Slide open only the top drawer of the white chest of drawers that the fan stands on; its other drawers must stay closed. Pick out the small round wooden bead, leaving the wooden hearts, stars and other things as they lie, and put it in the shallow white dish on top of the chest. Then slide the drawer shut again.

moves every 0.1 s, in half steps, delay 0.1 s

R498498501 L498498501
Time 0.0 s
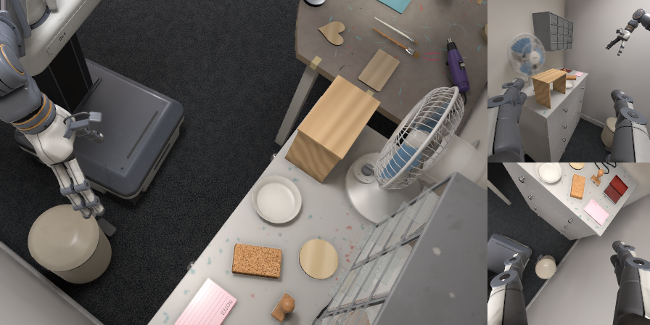C566 R458683316537592484508480402126t500425646i512574647m488574647e427638347 L568686457487510401401500513126t500575645i512426647m488426647e551681515

R498502501 L498502501
R498514501e500516500 L498512501e500516500
R498528501e500530500 L498526501e500530500
R498538501e500540500 L500540500e500542500
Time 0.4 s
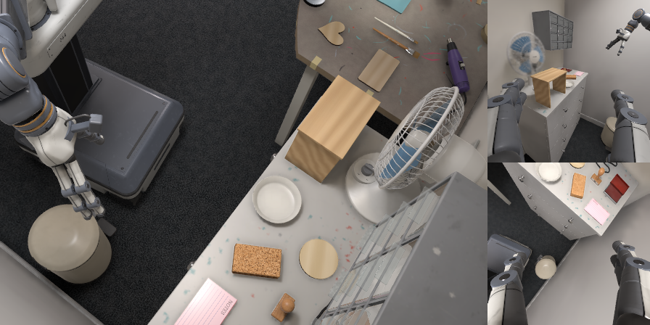C566 R458687316537592484508480402126t500425646i512574647m488574647e427642347 L568690457487510401401500513126t500575645i512426647m488426647e551684515

R498548501e500548500 L501548502e500550500
R498546501e500546500 L499546503e503548501
R498536501e500538500 L498536501e500538500
R498532501e500536500 L498532501e500536500
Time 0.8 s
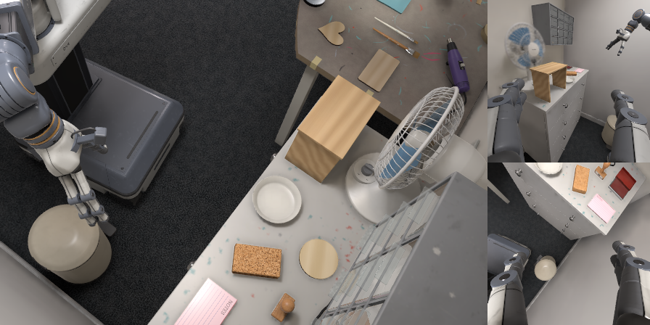C566 R458697316537592484508480402126t500425646i512574647m488574647e426651347 L568700457487510401401500513126t500575645i512426647m488426647e551694515

R498536501e500540500 L498536501e500540500
R501540502e500542500 L498540501e500544500
R501542502e500544500 L498542501e500544500
R498540501e500542500 L498540501e500542500
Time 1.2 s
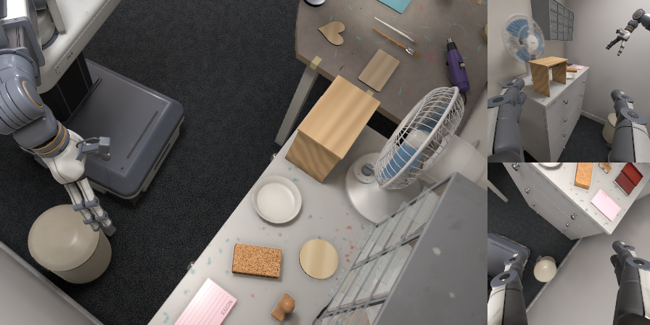C566 R458706316537592484508480402126t500425646i512574647m488574647e427661347 L568709457487510401401500513126t500575645i512426647m488426647e551703515

R498538501e500540500 L498538501e500540500
R498530501e500534500 L498532501e500534500
R498518501e501524497 L500518500e500524500
hold
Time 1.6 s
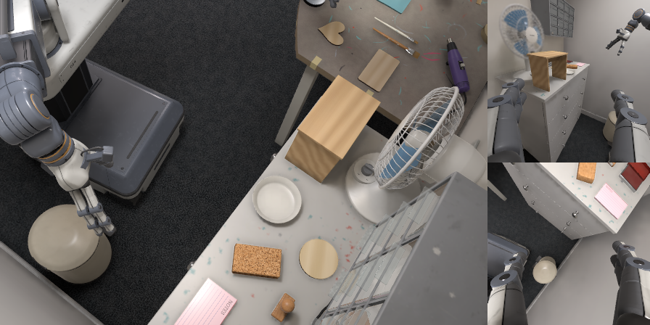C566 R458713316537592484508480402126t500425646i512574647m488574647e427668347 L568716457487510401401500513126t500575645i512426647m488426647e551711515

L498498501
hold
hold
hold
R504510499493492498500t500506500i500494500m500494500
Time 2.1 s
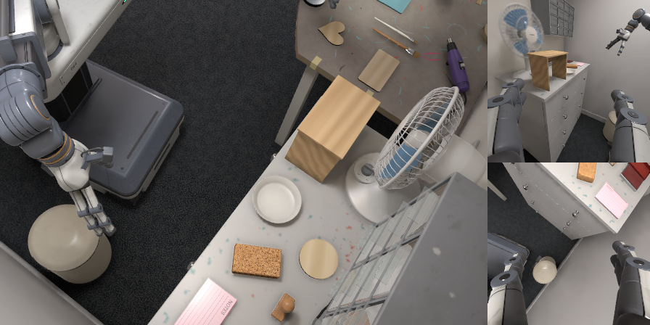C566 R458713316537592484508480402126t500425646i512574647m488574647e427668347 L568716457487510401401500513126t500575645i512426647m488426647e551711515

R509522495485484495500t500512500i500488500m500488500
R514536491478474493500i500489500m500489500
R517546487470466490500t500510499i500490499m500490499
R520556484466460489500t500507500i500489500m500489500
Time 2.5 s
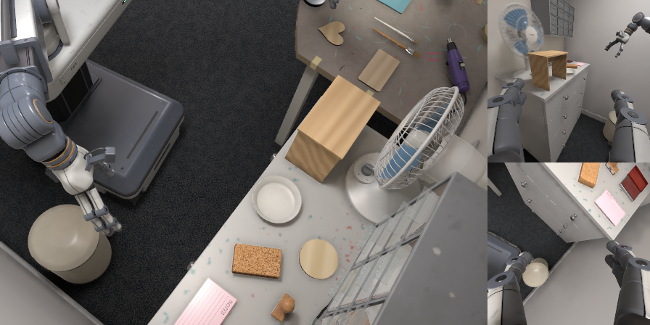C566 R460719314543588479522467408109t500436646i512562647m488562647e425677349 L568716457487510401401500513126t500575645i512426647m488426647e551711515

R520558484463458488500t500506500i500489500m500489500
R522558483462458489500t500505500i500488500m500488500
R522558483462458489500t500506500i500489500m500489500
R521558481463456488500t500507500i500489500m500489500
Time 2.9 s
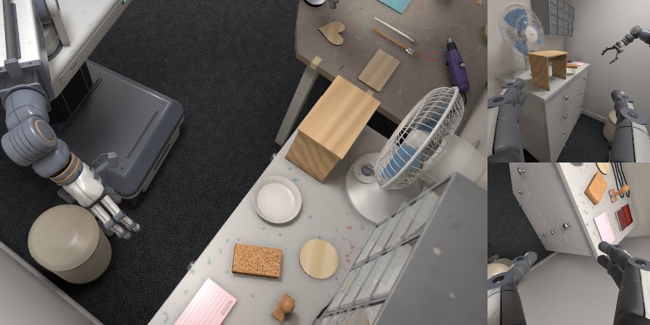C566 R466732310558576472544442431088t500444646i512549647m488549647e422693350 L568716457487510401401500513126t500575645i512426647m488426647e551711515

R521558481463456488500t500508500i500489500m500489500
R523558481462456489500t500509500i500495500m500495500
R521558481462458489500t500509500i500495500m500495500
R521560481462458489500t500509500
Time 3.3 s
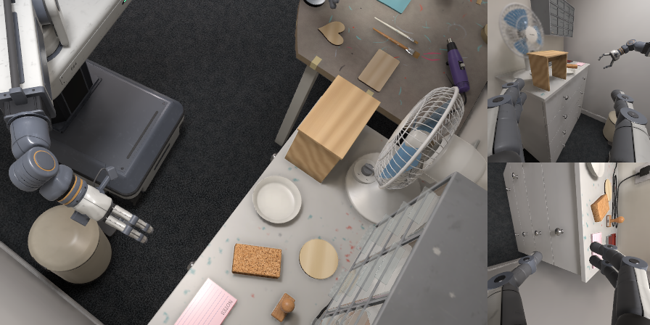C566 R471745306574563475555423467069t500453646i512539647m488539647e419710345 L568716457487510401401500513126t500575645i512426647m488426647e551711515

R523560481462456489500t500498500i500499500m500499500
R524558478462456489500t500507499i500492499m500492499
R525558480462456491500t500503500i500499500m500499500
R525560480462458491500
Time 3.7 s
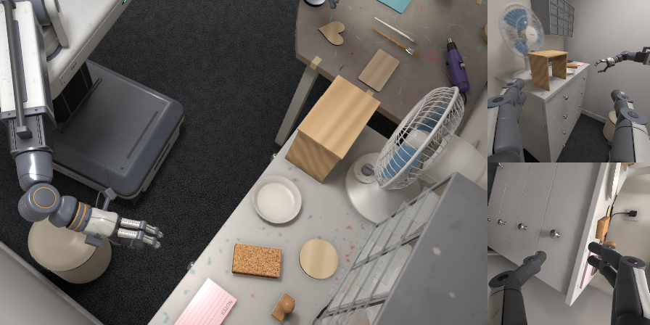C566 R477759302585550485551415508059t500459646i512535646m488535646e419726333 L568716457487510401401500513126t500575645i512426647m488426647e551711515

R527560481463458488500t500502500
R531560480463456488500
R533560481464458490500
R537556486467464491500
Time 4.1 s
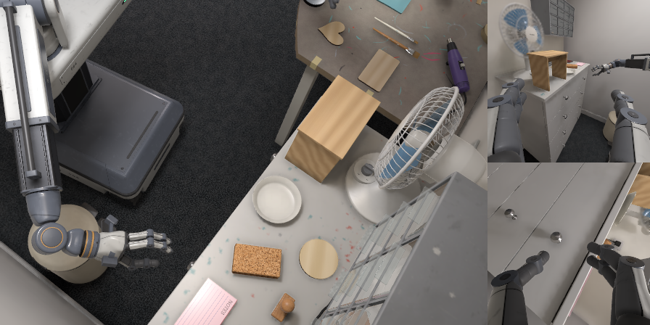C566 R484773298591540502535418546057t500462646i512536647m488536647e423742318 L568716457487510401401500513126t500575645i512426647m488426647e551711515

R541548491474470493500
R539534496483482496500
R532520501493492498500
R519506504
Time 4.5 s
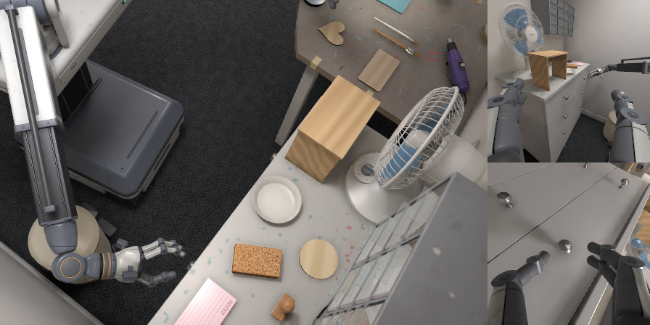C566 R492782296592537513521426564057t500462645i512536647m488536647e430751311 L568716457487510401401500513126t500575645i512426647m488426647e551711515

R505500502
hold
hold
hold
hold
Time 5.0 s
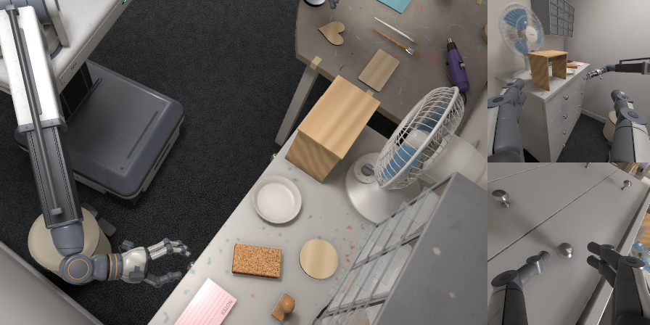C566 R494783296592537513521426564057t500462645i512536647m488536647e431751311 L568716457487510401401500513126t500575645i512426647m488426647e551711515

R498496501
R498494501
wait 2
R498498501
hold
R506502500t500505500i500495500m500495500
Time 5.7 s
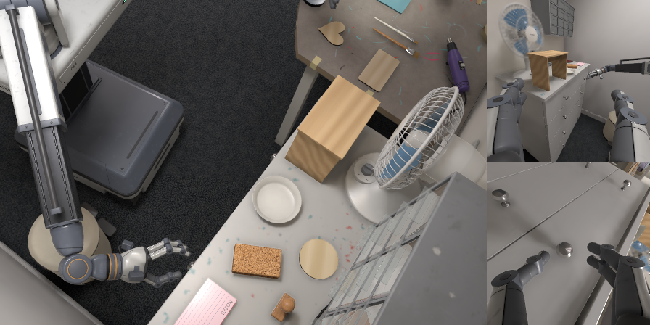C566 R494783296592537513521426564057t500462645i512536647m488536647e430751311 L568716457487510401401500513126t500575645i512426647m488426647e551711515

R519508499498500501500
R527514498t500505500i500495500m500495500
R528514496t500505500i500495500m500495500
R522510496t500505500i500494500m500494500
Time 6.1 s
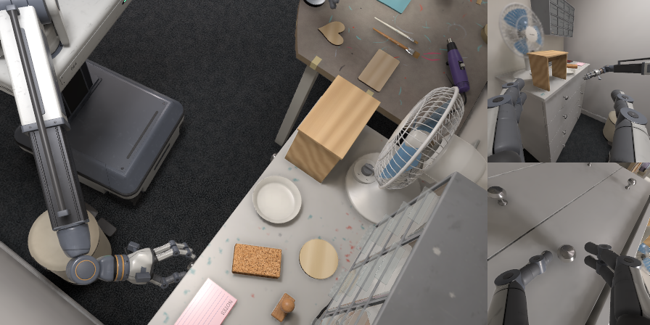C566 R499786296592538513521427565046t500467646i512531647m488531647e435753310 L568716457487510401401500513126t500575645i512426647m488426647e551711515

Rt500505500
R501498502t500505500i500494500m500494500
Rt500505500i500494500m500494500
Rt500505500i500494500m500494500
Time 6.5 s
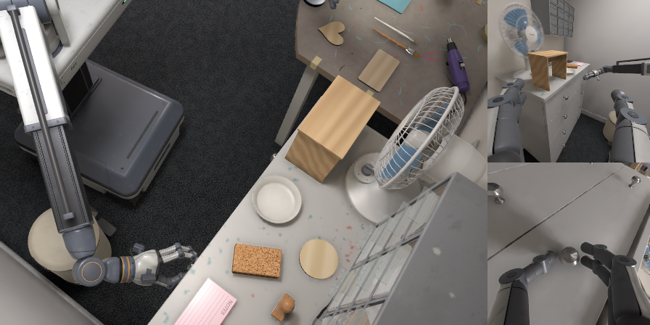C566 R500787295592538513521427565034t500474646i512524647m488524647e436754310 L568716457487510401401500513126t500575645i512426647m488426647e551711515

Rt500505500i500494500m500494500
Rt500505500i500494500m500494500
Rt500501500i500499500m500499500
Rt500513495i500490496m500490496
Rt500525489i500481492m500481492
Rt500534482i500474488m500474488
R493496503
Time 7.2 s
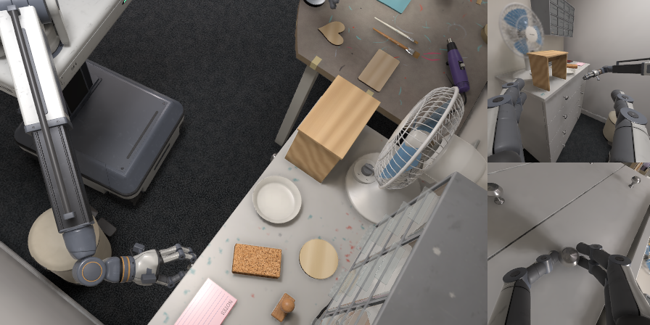C566 R500787296592538513521427565024t500478645i512519646m488519646e436754310 L568716457487510401401500513126t500575645i512426647m488426647e551711515

R486496509i500475489
R473496519m500474489
R457496529 L497496503
R441496542500498500500i500482493m500474488
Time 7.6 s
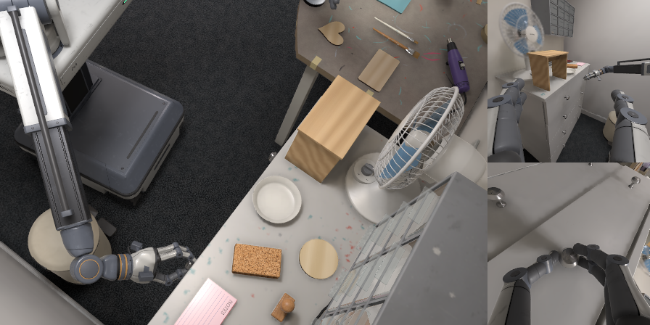C566 R496787298592537513521427565021t500478645i512513644m488519647e433754313 L569716457487510401401500513126t500575645i512426647m488426647e551711515

R428496548i500484494
R424496552
R419496556
R416498560
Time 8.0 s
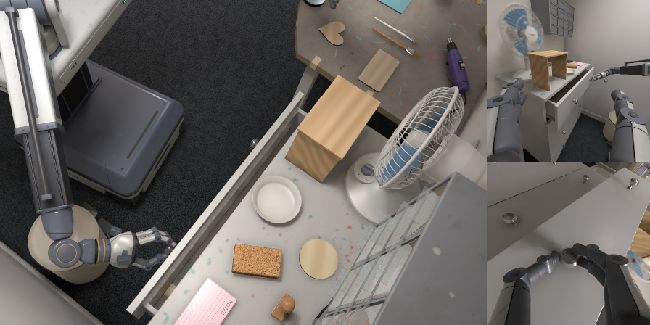C566 R481787309592537514520427565021t500478645i512514644m488519647e420754324 L568716457487510401401500513126t500575645i512426647m488426647e551711515

R416498560
R416498560
R417498557
R417498557
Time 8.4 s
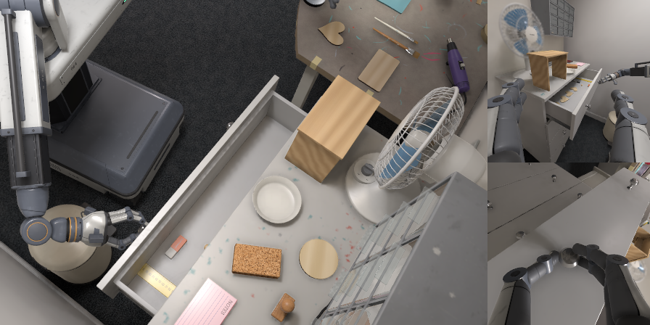C566 R464786322592537514520427565021t500478645i512514644m488519647e405753336 L568716457487510401401500513126t500575645i512426647m488426647e551711515

R417498557i500485495m500473487
R419498556
R424500552
R432500547
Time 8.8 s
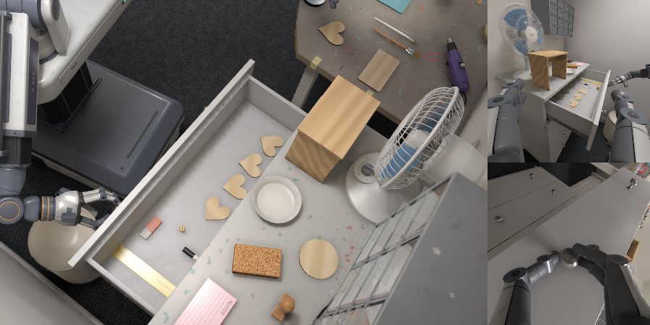C566 R447786334592537514520426565021t500478645i512514644m488519647e392752348 L568716457487510401401500513126t500575645i512426647m488426647e551711515

R442500539
R456500530
R468500523
R482500513
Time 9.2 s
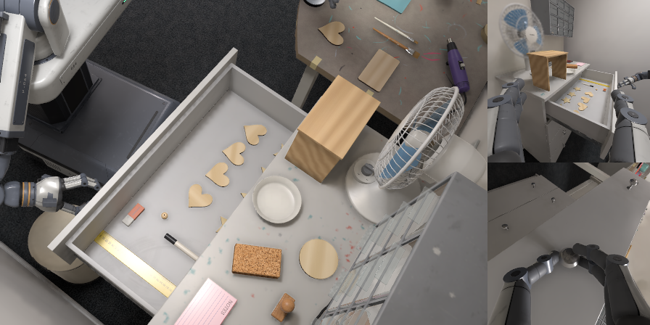C566 R437786341592537514519426565021t500479645i512514644m488519647e384751354 L568716457487510401401500513126t500575645i512426647m488426647e551711515

R491500505
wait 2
Rt500517493i500493498m500485494
R497498499t500499500i500499500m500499500
Rt500498500i500501500m500501500
Rt500497500i500503500m500502500
